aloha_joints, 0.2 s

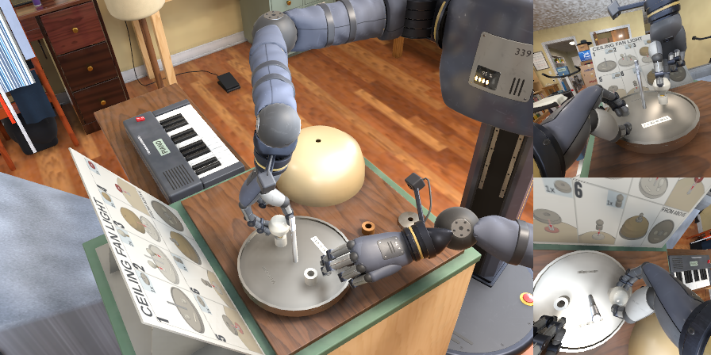R joints 93 34 -93 82 80 -92 103, 600 -186 95, -22 34 -91, 52 -76 -40, 34, tips 15 21 124, 24 70 126, 6 70 125, -10 43 56, -22 41 51. L joints 51 29 -70 102 7 -34 79, 589 -58 60, 31 -60 -74, -83 21 -52, 19, tips 16 -30 124, 24 -64 125, 6 -64 125, -10 -40 66, -22 -39 59. Torso joints 665. Camera 1018 266 778, -49 -55 -67, -68 73 -9
[0.889, 0.499, -1.216, 1.780, 0.127, -0.596, 1.374, 0.20, 0.016, -0.030, 0.124, 0.024, -0.064, 0.125, 0.006, -0.064, 0.125, -0.010, -0.040, 0.066, -0.022, -0.039, 0.059, 1.628, 0.601, -1.632, 1.426, 1.397, -1.598, 1.798, 0.35, 0.015, 0.021, 0.124, 0.024, 0.070, 0.126, 0.006, 0.070, 0.125, -0.010, 0.043, 0.056, -0.022, 0.041, 0.051, 0.665]

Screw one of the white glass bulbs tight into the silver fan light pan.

[0.889, 0.496, -1.222, 1.770, 0.132, -0.597, 1.371, 0.40, 0.008, -0.010, 0.125, 0.024, -0.064, 0.125, 0.006, -0.064, 0.125, -0.010, -0.040, 0.066, -0.021, -0.039, 0.060, 1.632, 0.562, -1.627, 1.383, 1.455, -1.706, 2.285, 0.20, 0.015, 0.032, 0.122, 0.023, 0.063, 0.125, 0.006, 0.066, 0.124, -0.010, 0.043, 0.056, -0.021, 0.041, 0.051, 0.658]
